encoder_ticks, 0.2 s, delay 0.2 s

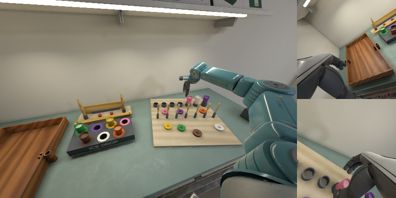R joints 106 84 -92 77 -116 66 -133, 505 -666 146, 0 0 -100, 66 -75 0, 57, tips 15 11 125, 24 83 125, 6 83 125. L joints 36 87 20 126 92 -99 35, 388 391 315, 0 0 -100, -100 0 0, 96, tips 15 12 123, 21 -106 124, 4 -106 125. Torso joints 229. Base. Head -38 33. Camera 171 -55 503, 66 -52 -54, -62 -79 0
3254,3001,996,2926,726,2793,540,57,15,11,125,24,83,125,6,83,125,2460,3035,2280,3483,3099,926,2451,96,15,12,123,21,-106,124,4,-106,125,229,0,0,2048,1615,2423

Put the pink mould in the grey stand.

3207,2993,989,2797,776,2706,461,57,15,11,125,24,83,125,6,82,125,2460,3034,2280,3483,3099,925,2451,96,15,12,123,21,-106,124,4,-106,125,229,0,0,2048,1616,2423
